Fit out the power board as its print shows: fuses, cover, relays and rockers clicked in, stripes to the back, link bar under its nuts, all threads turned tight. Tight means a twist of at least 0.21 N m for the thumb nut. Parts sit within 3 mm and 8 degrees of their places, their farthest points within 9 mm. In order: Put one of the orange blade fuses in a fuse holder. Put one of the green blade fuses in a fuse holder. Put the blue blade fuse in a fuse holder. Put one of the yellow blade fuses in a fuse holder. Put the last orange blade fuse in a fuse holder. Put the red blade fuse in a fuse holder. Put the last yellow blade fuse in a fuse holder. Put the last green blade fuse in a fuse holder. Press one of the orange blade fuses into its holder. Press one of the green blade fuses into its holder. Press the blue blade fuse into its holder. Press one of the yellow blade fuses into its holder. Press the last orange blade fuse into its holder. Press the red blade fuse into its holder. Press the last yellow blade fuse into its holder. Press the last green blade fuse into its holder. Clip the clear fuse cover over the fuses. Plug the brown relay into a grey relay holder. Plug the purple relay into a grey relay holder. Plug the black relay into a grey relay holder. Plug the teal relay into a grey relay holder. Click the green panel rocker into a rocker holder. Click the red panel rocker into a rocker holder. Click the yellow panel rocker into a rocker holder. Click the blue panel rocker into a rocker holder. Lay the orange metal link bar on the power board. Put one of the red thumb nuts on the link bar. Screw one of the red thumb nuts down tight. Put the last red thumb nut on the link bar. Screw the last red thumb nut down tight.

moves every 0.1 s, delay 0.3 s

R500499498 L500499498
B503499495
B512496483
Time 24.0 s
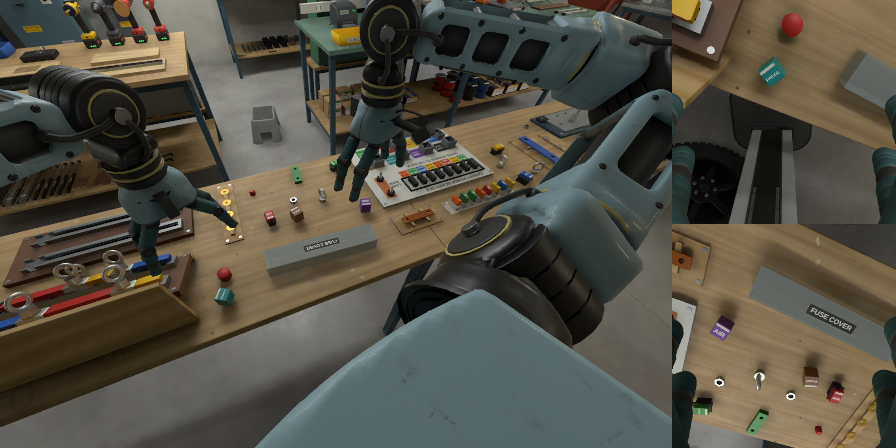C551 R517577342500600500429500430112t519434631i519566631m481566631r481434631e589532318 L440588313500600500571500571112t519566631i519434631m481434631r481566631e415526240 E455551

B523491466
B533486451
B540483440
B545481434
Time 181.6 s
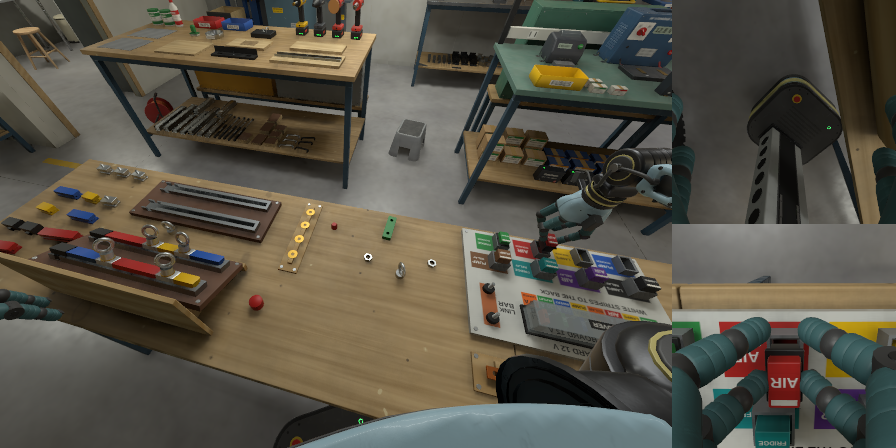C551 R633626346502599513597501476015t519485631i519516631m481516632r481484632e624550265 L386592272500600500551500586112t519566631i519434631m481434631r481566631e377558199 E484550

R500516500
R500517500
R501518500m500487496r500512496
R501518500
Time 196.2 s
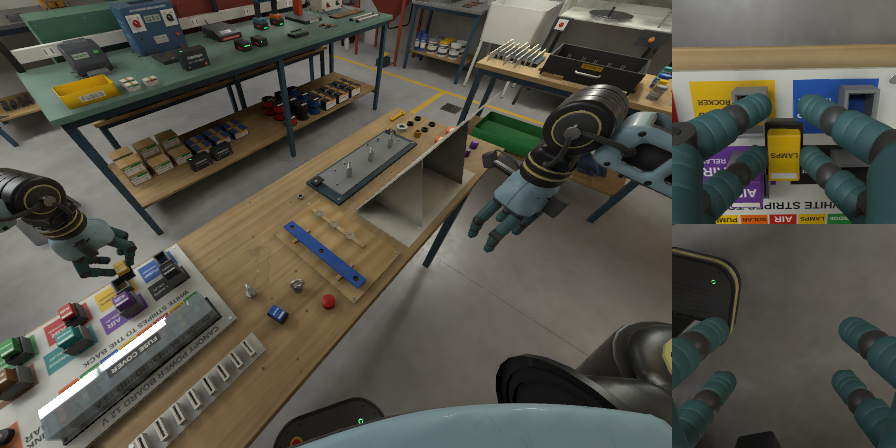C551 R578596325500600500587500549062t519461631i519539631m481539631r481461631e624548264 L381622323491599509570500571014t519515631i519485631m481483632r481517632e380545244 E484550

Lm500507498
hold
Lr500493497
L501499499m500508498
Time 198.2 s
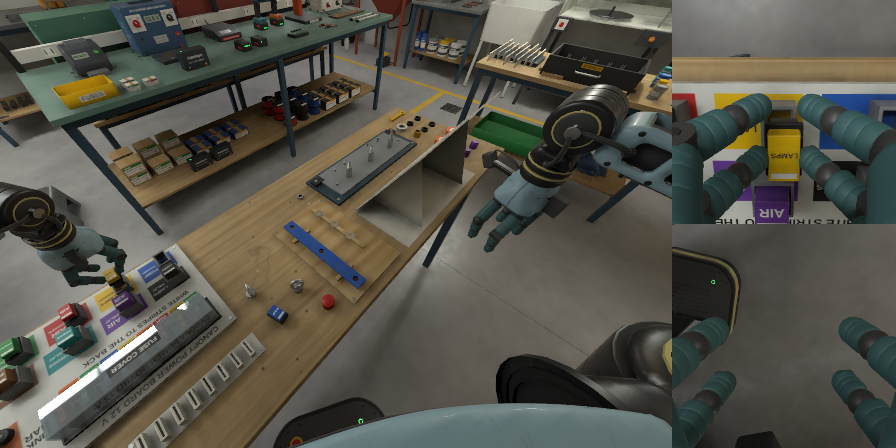C551 R578596325500600500587500549062t519461631i519539631m481539631r481461631e624548264 L375624320488599510569501573014t519515631i519485631m481484631r481517632e378546241 E484550

L500518499r500489496
L499517499m500511496e503502508
L499516499e503501508
L498517500r500490497e502505506
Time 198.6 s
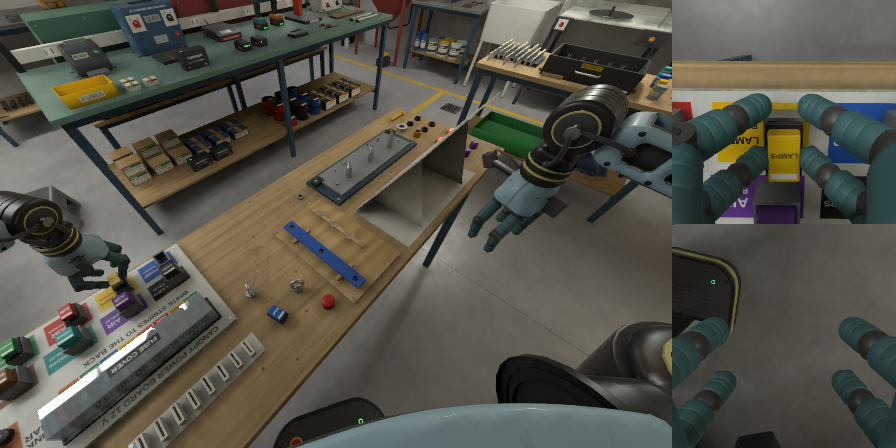C551 R578596325500600500587500549062t519461631i519539631m481539631r481461631e624548264 L374629320488599509569501573014t519515631i519485631m481484631r481516631e379548242 E484550

L498516500m500512497e501506504
L498514499m500513497
L498508498m500514497
L499502498m500515498r500491499
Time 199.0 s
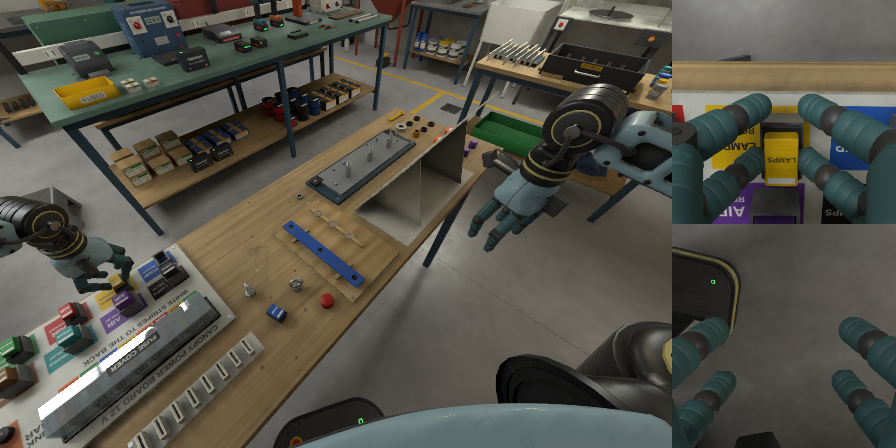C551 R577596325500600500587500549062t519461631i519539631m481539631r481461631e623549265 L373631321488599510569501573014t519515631i519485631m481482630r481514630e378548245 E484550

L499501498r500491499
L500501498m500515497
Lm500515496
L500502499r500490498
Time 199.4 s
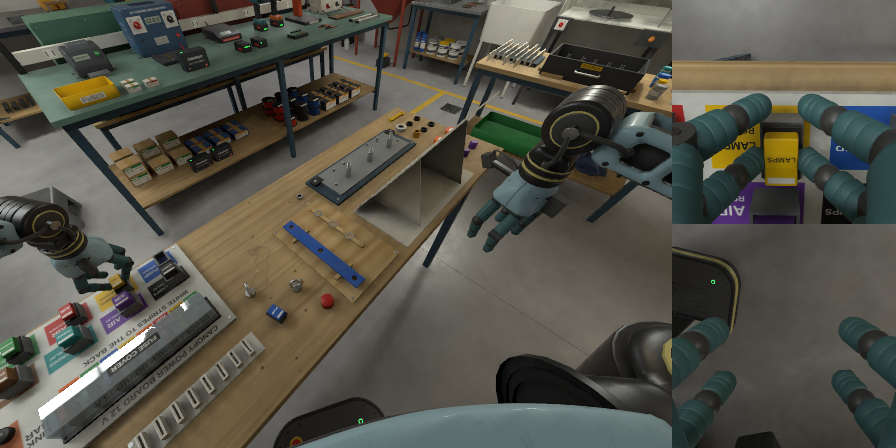C551 R577596325500600500587500550062t519461631i519539631m481539631r481461631e623549265 L373631320488599509569501573014t519515631i519485631m481483631r481515630e379548244 E484550

Lm500515495
hold
Lr500490497
L500502499t500506500i500494500m500510495r500496497
L500500499t500518500i500482500m500496497r500510498
L501497499t500527500i500472500m500481499r500525499
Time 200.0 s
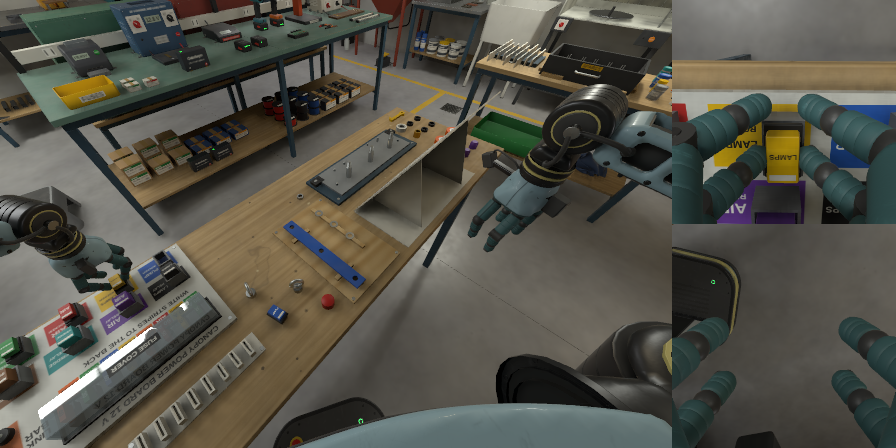C551 R577596325500600500587500549062t519461631i519539631m481539631r481461631e624548264 L374631320488599509569501573014t519515631i519485631m481483632r481516632e379548244 E484550

L501487499m500476499r500529499
L502475498t500512500m500478500r500521500
L508464497500503500500m500486500r500510500
L518459496500507500500r500503500
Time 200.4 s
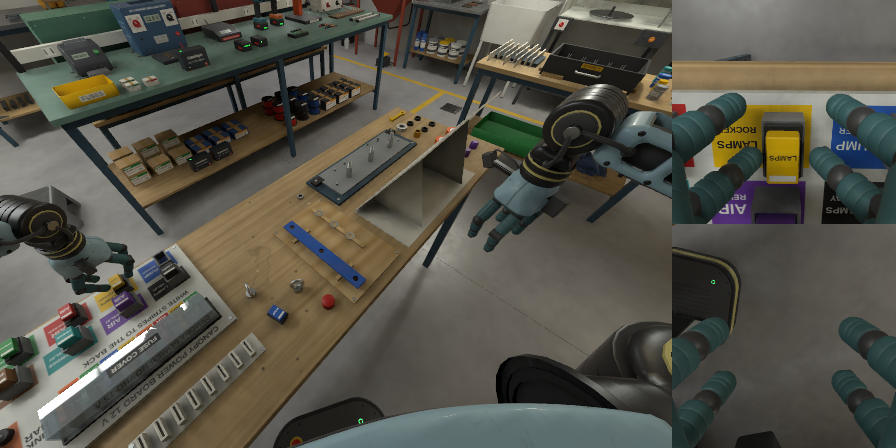C551 R578596325500600500587500549062t519461631i519539631m481539631r481461631e624548264 L374629319488599509569501573061t519540631i519462631m481470631r481535631e379547242 E484550

R500500499 L537469493500515500500
L554483490500521500500
L569494488500527500500e501493500
L577498487499530499500e503492506
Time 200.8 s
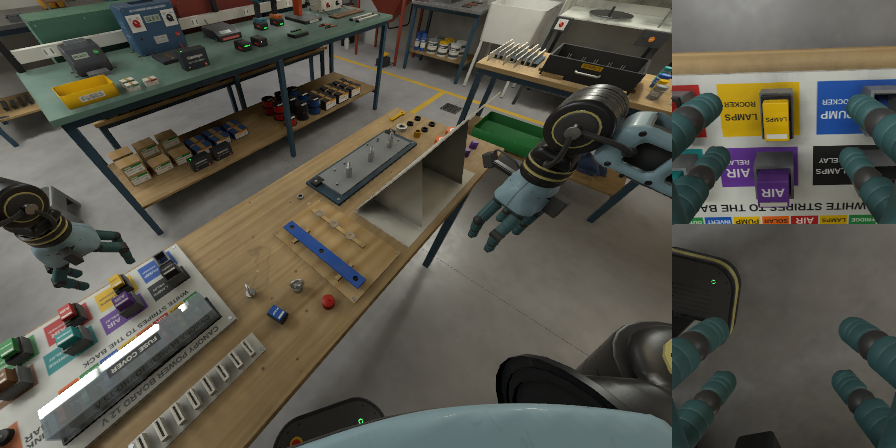C551 R578596325500600500587500549062t519461631i519539631m481539631r481461631e624548264 L378618319488599511572501569071t519544631i519457631m481457631r481544631e378545240 E484550

L581499486499532499500e506492514
L583500485499533499500e508494520
L583500485499533498500e511491525
L583500485499533498500
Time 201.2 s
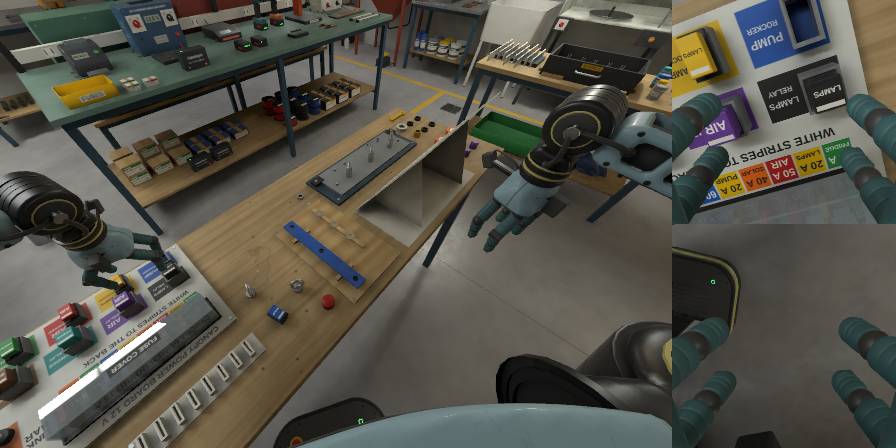C551 R577596325500600500587500549062t519461631i519539631m481539631r481461631e624548264 L402615315492599514591502542071t519544631i519457631m481456631r481544631e378542238 E484550

L583501485499533498500
L583501484499533499500
L582500485499533499500
L579501485499532498500e536495544
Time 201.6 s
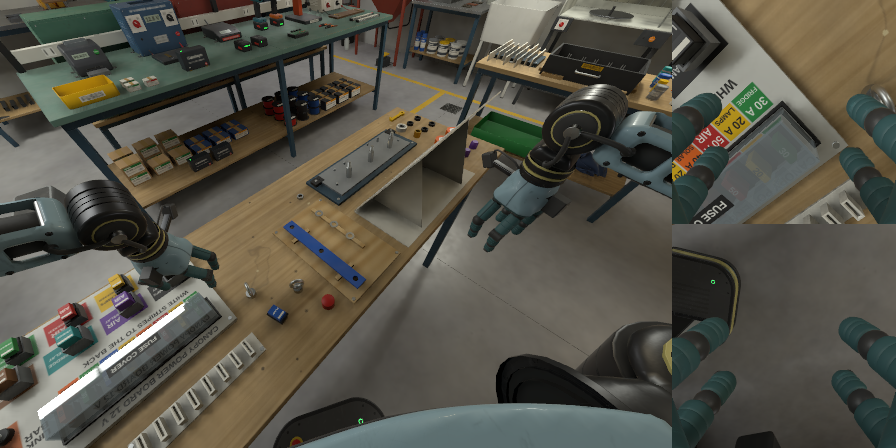C551 R577596325500600500587500549062t519461631i519539631m481539631r481461631e624548264 L432615310498599515600502503071t519544631i519457631m481456631r481544631e382539247 E484550

L568507487499527498500
L553516490500521498500
L533527493500513498500
L517534496500507499500
